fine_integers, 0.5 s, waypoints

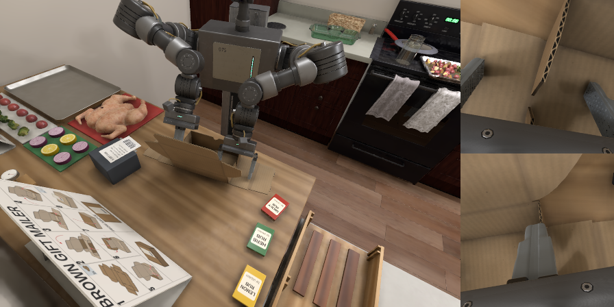R 605 -90 85, 59 -2 -81, -3 -100 0, 0. L 597 119 18, 48 -3 -88, -5 -100 0, 109. Base. Camera 1123 197 642, -69 -13 -71, -24 97 6
60487,-8976,8512,29711,-497,9750,0,59675,11881,1801,30274,-814,7743,10898,0,0,0

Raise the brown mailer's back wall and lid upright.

59867,-8954,6967,29845,-496,9336,17,59822,11985,684,30267,-877,7829,6907,0,0,4
